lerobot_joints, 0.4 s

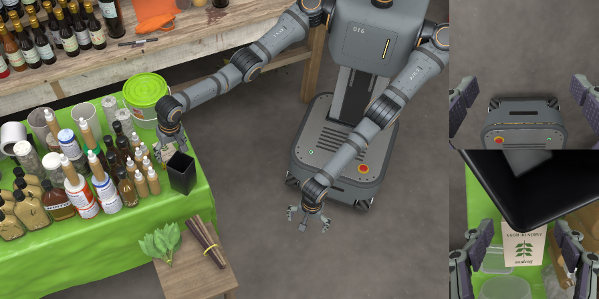R joints 68 27 34 7 -99 -78, 635 -498 677, 5 -8 -100, 82 -57 8, 75. L joints 60 -21 12 -11 -74 22, 605 -11 474, 0 0 -100, 0 -100 0, 106. Torso joints 414. Camera 1440 84 2056, -52 -25 -81, -40 92 -3
{"right_j1.pos": 67.5, "right_j2.pos": 26.8, "right_j3.pos": 33.7, "right_j4.pos": 7.3, "right_j5.pos": -98.8, "right_j6.pos": -78.1, "right_grip.pos": 71, "left_j1.pos": 59.6, "left_j2.pos": -21.5, "left_j3.pos": 12.2, "left_j4.pos": -11.2, "left_j5.pos": -73.5, "left_j6.pos": 21.9, "left_grip.pos": 100, "t1.pos": 414.3}

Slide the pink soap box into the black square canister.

{"right_j1.pos": 66.8, "right_j2.pos": 26.7, "right_j3.pos": 32.4, "right_j4.pos": 7.5, "right_j5.pos": -96.4, "right_j6.pos": -78.1, "right_grip.pos": 71, "left_j1.pos": 60.3, "left_j2.pos": -21.4, "left_j3.pos": 10.9, "left_j4.pos": -10.9, "left_j5.pos": -73.0, "left_j6.pos": 22.0, "left_grip.pos": 100, "t1.pos": 414.4}
